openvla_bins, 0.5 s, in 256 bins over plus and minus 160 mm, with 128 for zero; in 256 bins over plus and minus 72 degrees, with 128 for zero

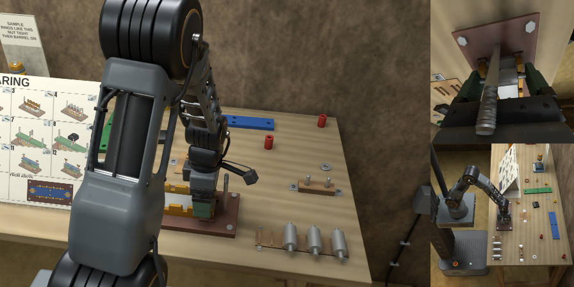R -23 124 868, -3 80 60, -14 59 -80, 80. Base. Camera 1522, 3 -80 -60

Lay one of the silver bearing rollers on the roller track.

128 133 132 128 128 128 190 128 128 128
